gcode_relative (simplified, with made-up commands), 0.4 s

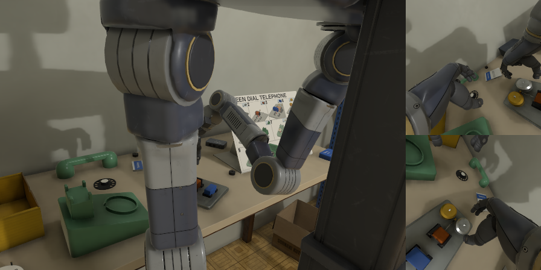R 497 -107 86, 0 -1 -100, 78 63 0, 63, tips 14 8 125, 24 85 125, 6 86 126, -9 40 66, -21 39 59. L 470 40 189, 33 -14 -93, -93 13 -35, 55, tips 15 -11 125, 24 -82 126, 6 -81 126, -10 -40 66, -21 -39 60. Base. Camera -216 374 489, 74 -57 -34, -60 -80 5

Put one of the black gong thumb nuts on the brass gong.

T1 G91 G1 X-26.3 Y-31.2 Z20.0 A1.2 B-9.3 C-0.6 S63.4
T2 G91 G1 X-1.2 Y-0.2 Z21.4 A0.0 B0.0 C0.0 S40.5
T2 M100 (thumb) 0.1 0.5 -1.0
T2 M100 (index) 0.0 2.0 -1.0
T2 M100 (middle) 0.0 0.5 -0.9
